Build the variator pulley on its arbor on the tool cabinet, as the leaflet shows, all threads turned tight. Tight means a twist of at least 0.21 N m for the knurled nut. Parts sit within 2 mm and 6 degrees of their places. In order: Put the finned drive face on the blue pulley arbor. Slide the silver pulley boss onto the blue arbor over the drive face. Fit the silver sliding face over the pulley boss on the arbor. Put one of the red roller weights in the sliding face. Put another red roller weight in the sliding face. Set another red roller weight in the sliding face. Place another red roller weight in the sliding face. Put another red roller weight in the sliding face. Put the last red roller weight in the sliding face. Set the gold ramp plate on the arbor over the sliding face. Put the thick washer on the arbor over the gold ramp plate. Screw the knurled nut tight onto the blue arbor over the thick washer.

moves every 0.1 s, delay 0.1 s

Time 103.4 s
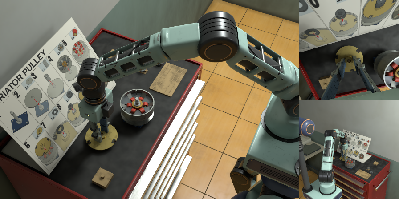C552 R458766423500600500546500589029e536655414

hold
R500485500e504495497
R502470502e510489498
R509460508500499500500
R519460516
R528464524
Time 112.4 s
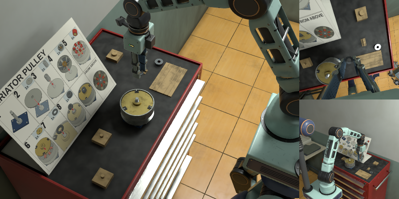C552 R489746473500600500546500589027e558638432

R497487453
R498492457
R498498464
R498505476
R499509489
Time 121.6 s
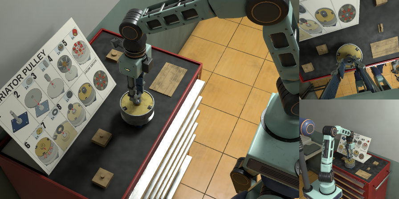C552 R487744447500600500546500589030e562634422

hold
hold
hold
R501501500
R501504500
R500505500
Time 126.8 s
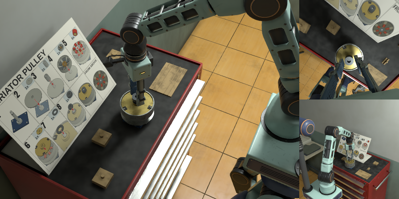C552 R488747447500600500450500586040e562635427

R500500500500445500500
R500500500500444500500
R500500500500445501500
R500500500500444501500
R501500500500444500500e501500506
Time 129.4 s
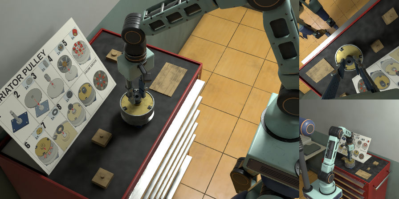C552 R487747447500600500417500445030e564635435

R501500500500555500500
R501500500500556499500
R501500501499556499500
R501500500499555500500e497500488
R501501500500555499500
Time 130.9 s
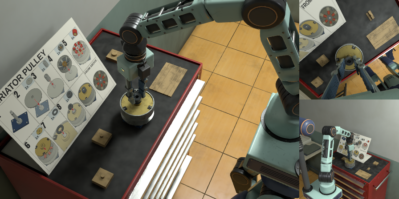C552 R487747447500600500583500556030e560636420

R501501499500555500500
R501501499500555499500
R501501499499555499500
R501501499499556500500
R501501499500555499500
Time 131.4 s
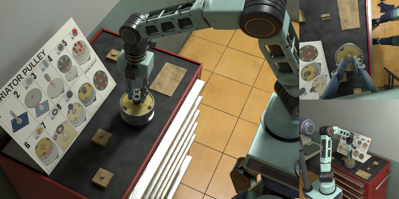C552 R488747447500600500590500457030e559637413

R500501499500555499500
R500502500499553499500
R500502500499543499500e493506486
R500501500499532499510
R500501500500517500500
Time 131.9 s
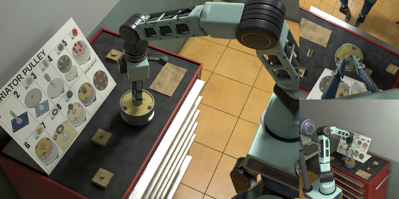C552 R488747447500600500516500401030e556639406

R500501500500506500500
hold
hold
hold
R500501500
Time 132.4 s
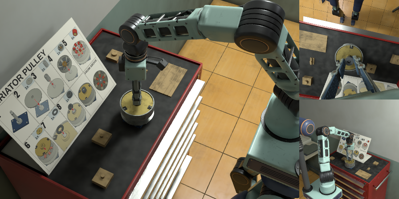C552 R488748447500600500500500400033e556640405

hold
R500500500500498500500
R500500500500488500500
R500499500500476500500
R500499500500462500500
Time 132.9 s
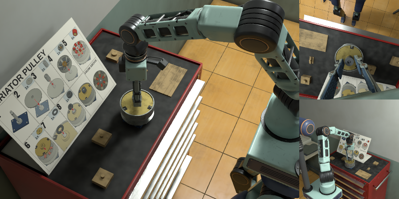C552 R488748447500600500508500400040e556640405

R500500500500451500500
R500500500500446501500
R500500500500444501500
R500500500500444500500
R500500500500446500500
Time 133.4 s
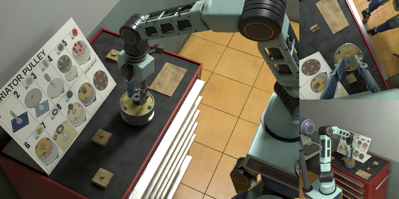C552 R488748447500600500583500444040e558637413

R500500500500445500500
R500499500500444501500
R500499500500445501500
R500500501501444500500
R500500500501446500500
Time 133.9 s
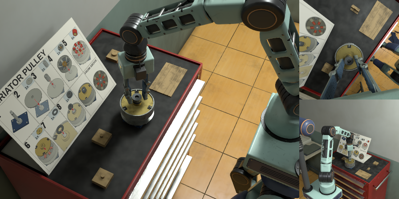C552 R488748447500600500590500543040e560636419

R500500500500446500500
R500500500500445500500e502500507
R500500500500445500500
R500500500500444500500
R500500500500444500500
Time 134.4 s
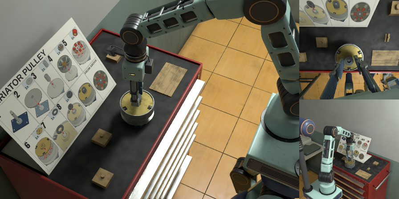C552 R488748447500600500510500600040e561635424

R500500500500445500500
R500500500500445500500
R500500500500444501500
R500500500500446501500
R500500500500445500500
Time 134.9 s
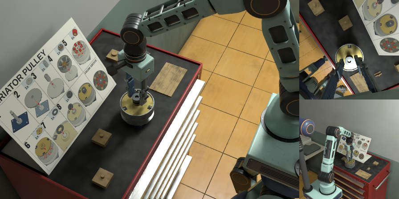C552 R488748447500600500419500559040e563635429

R500500500500444500500
R500500500500445500500
R500500500501445500500
R500500500501445501500e501500505
R500500500500447501500
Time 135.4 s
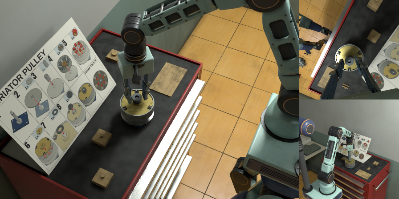C552 R488748447500600500409501459040e564635435

R501500500500457500500
R501500501500469500500
R500500500500483500500
hold
hold
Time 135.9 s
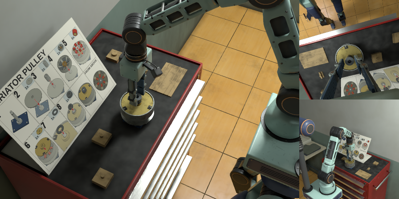C552 R488748447500600500456500410040e565635437

R500500500500500500477
hold
hold
hold
hold
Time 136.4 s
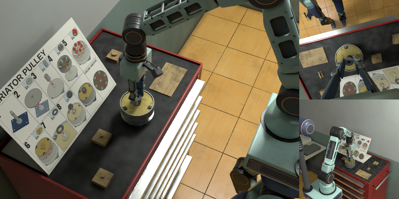C552 R488748447500600500457500410030e564635437

hold
hold
hold
R500500500500512500500
R500500500500525500500
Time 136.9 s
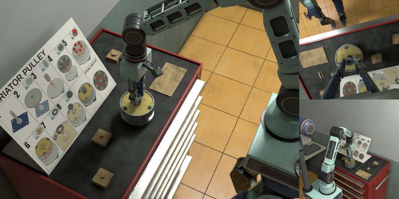C552 R488748447500600500457500410030e565635437

R500500500500539500500
R500500500499550500500
R500500501499554500500
R501500501499554500500
R501500501500556500500
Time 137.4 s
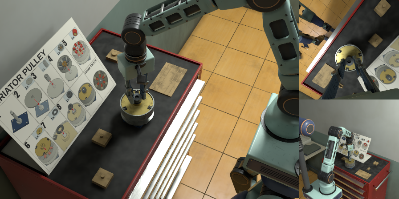C552 R488748447500600500407500464030e564635434

R501500501500556500500
R501500501499555500500
R501500501499555499500
R501500501500556499500e497500488
R502500500500556499500
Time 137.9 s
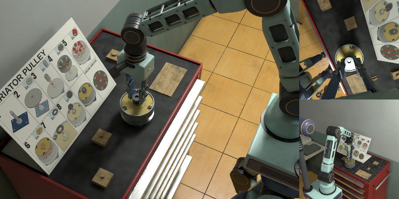C552 R487748447500600500422500562030e563635430

R502500500500554499500
R502501500499555499500
R502501500499555499500
R502501500499556499500
R502501500499555499500
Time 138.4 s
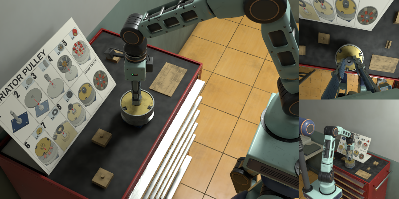C552 R487748447499600501514500599030e562635424

R502501499499556499500
R502501499499555499500e496502488
R502501499498555500500
R502501499499556500500
R501501499499555500500
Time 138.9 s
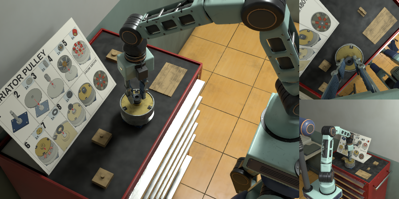C552 R487748447500600501593500537030e560636418

R501501499499556500500
R501501499499555500500
R501501499499555500500e495505485
R501501499499556499500
R500501499500556499500
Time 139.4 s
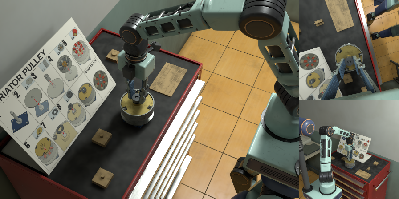C552 R488748447500600500580500440030e558637412

R500501499500552499500
R500501499499543499500
R500501499499531499510
R500501499499517499500
hold
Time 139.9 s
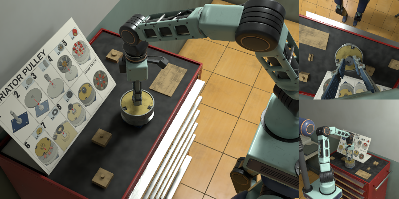C552 R488748447500600500506500400033e556640405

R500500501500501500500
R500500501500498500500
R500500500500488500500
R499500500500476501500
R500500501500462501500
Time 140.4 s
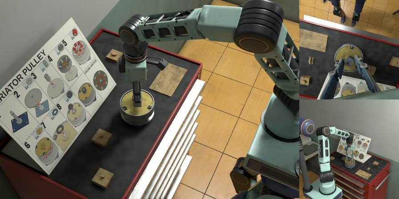C552 R488748447501600500508500400040e556640406

R501500500500450500500
R500499500501445500500
R499499500500445501500
R500500500500445501500
R501500500500444500500
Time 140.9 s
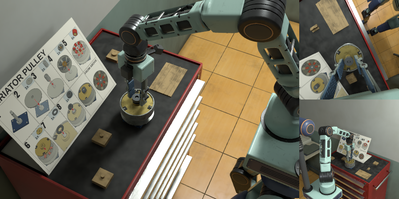C552 R488748447500600500582500443040e558637413

R500500500500445500500
R499499500500445500500
R500500500500445501500
R500500500500445501500
R500500500501446500500
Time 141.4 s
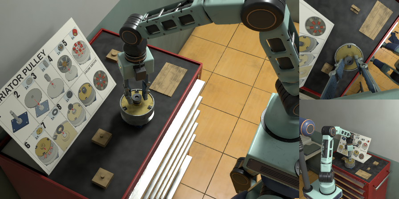C552 R488748447500600500590500543040e560636420

R500500500501445500500e502499506
R500500500500445500500
R501500500500444500500
R500500500500445500500
R500500500500445500500
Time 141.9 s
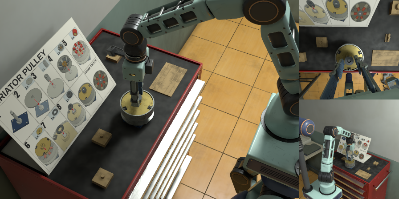C552 R488748447500600500509500600040e561635424

R500500500500445500500
R500500500500444500500
R500500500500444501500
R500500500500445501500
R500500500501445500500
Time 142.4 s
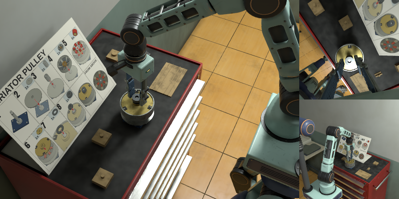C552 R488748447500600500419500558040e563635430

R500500500501445500500
R500500500500444500500
R501500500500445500500e501500506
R500500500500445500500
R500500500500446500500
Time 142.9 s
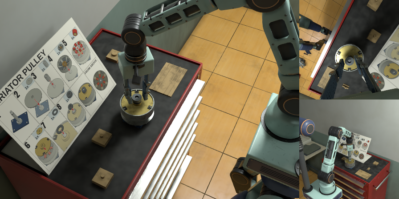C552 R488748447500600500408500460040e564635434

R500500501500456500500
R500500500500469501500
R500500499500484501500
hold
hold
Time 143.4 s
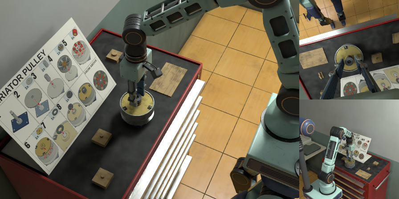C552 R488748447500600500456500410040e564635438

R500500501500500500477
hold
R500500500
hold
hold
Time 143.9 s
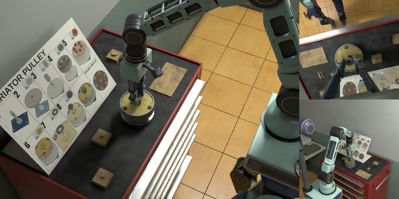C552 R488748447500600500457500410030e564635438

hold
hold
hold
R500500500500512499500
R500500500500525499500
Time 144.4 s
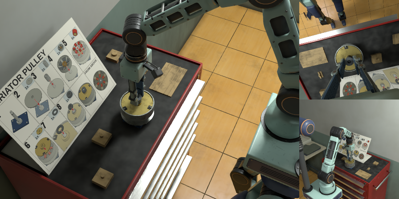C552 R488748447500600500455500411030e564635438

R500500500500539500500
R501500500500550500500
R501500500500555500500
R501500501499555500500
R501500501499555500500
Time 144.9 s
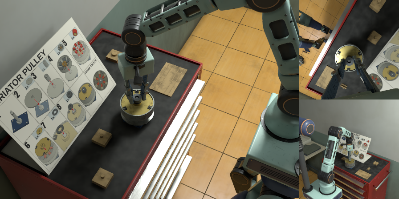C552 R488748447500600500404500474030e564635434

R501500501499556500500
R501500501500556499500
R501500501500555499500e497500488
R502500500499556499500
R502500500499555499500
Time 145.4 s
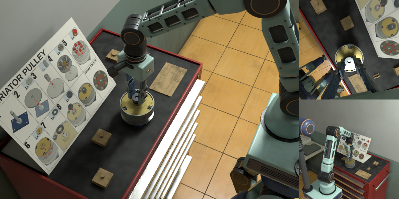C552 R487748447500600500429500570030e563635429

R502500500499555499500
R502500500499555499500
R502500500499556499500
R502500500499556499500
R502501500498556499500
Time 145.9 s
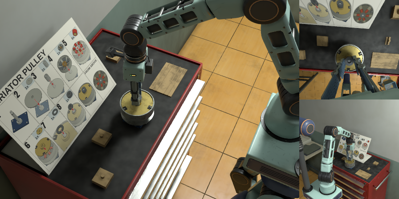C552 R487748447500600501525499597030e562635424

R502501499498554500500
R502501499499556500500e497502487
R502501499499556500500
R502501499499556500500
R502501499499555500500
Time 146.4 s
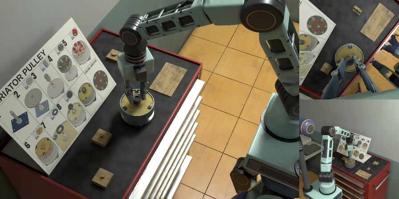C552 R487748447500600501596500528030e560636418

R501501499499555500500
R501501499499555500500
R501501499499556500500
R501501499499556500500e495505484
R501501499499555499500
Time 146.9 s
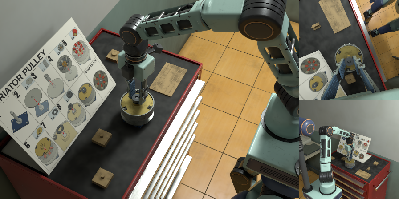C552 R488748447500600500573500431030e558637412

R500501499499554499500
R500501499499544499500
R500501499499531499510
R500501499499517499500
hold
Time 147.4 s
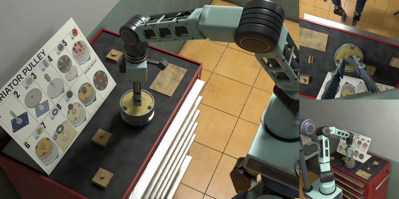C552 R488748447500600500502500400036e556640405

R500500500500501500500
R500500501500498500500
R500500500500488500500
R500500500500476500500
R500499500500461501500
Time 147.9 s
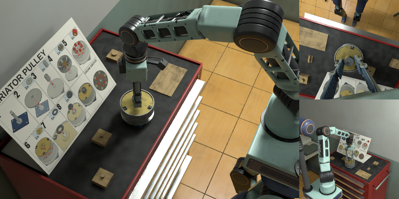C552 R488749447500600500513500401040e555640405

R500499500500451501500
R500500501500446500500
R500500501501444500500
R500500500500445501500
R500499499500445501500
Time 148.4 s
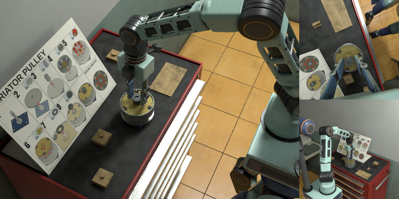C552 R488749447500600500588500453040e558638412

R500500500500445500500
R500500500500445500500
R500500500500445500500
R500500500500444501500
R500500500500444501500
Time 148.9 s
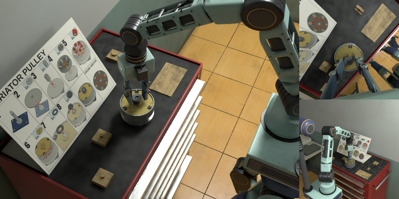C552 R488749447500600500585500552040e560636419

R500500500501446500500
R500500500501446500500
R500500500500445500500e502499506
R500500500500444500500
R500500500500445500500
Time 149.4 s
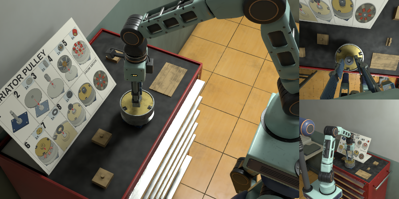C552 R488749447500600500499500600040e561635424

R500500500500445500500
R500500501500444500500
R500500500500444501500
R500500500500445501500
R500499500501445500500
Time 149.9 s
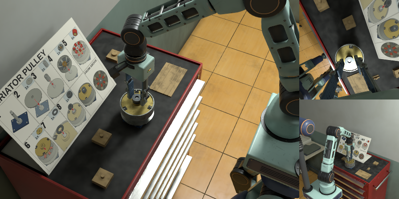C552 R488749447500600500413500549040e562635430

R500500500501445500500
R500500500500445500500
R501500500500444500500
R500500500500445500500
R500500500500447500500
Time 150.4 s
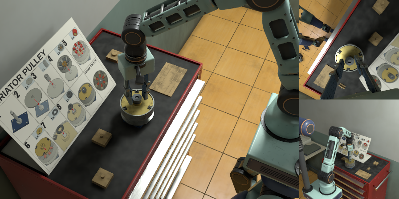C552 R488748447500600500413500450040e564635435

R500500500500457500500
R500500500500468501500e501500502
R500500500500483500500
R500500500500495500500
hold
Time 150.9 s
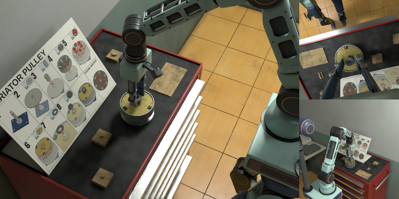C552 R488748447500600500457500410040e564635438

R500500500500500500477
hold
hold
hold
hold
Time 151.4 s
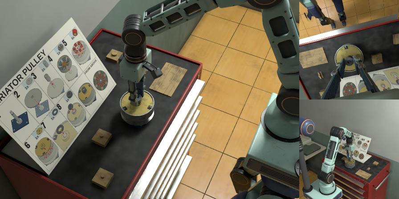C552 R488749447500600500457500410030e564636438

hold
hold
hold
R500500500500512500500
R500500500500525500500
R500500500500538500500
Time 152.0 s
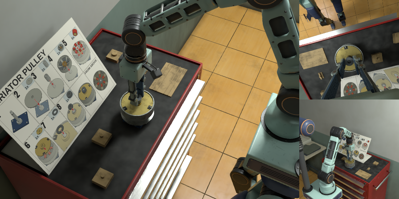C552 R488749447500600500450500413030e564635437

R500500500500549500500
R501500500500553500500
R501500501499555500500
R501500501499555500500
R501500501500555500500
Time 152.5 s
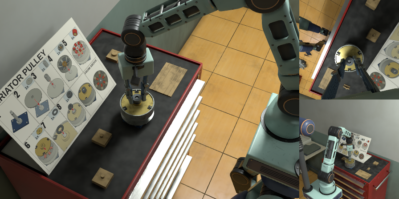C552 R487749447500600500402500483030e563635433

R501500501500555500500
R502500501500555499500
R502500501500555499500
R502500500499556499500
R502500500499555499500e497501488
